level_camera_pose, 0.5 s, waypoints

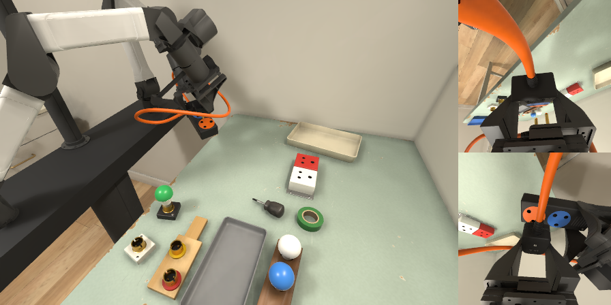R -82 260 605, 39 82 41, -49 -18 85, 43. L -133 323 701, 32 88 -36, 88 -13 45, 61. Camera 466, -2 59 81, 100 3 0
R479565401539582541451482585043 L467581425532588464588487545061

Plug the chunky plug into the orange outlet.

R480565402539582541451481585033 L467581425531588464588487545052
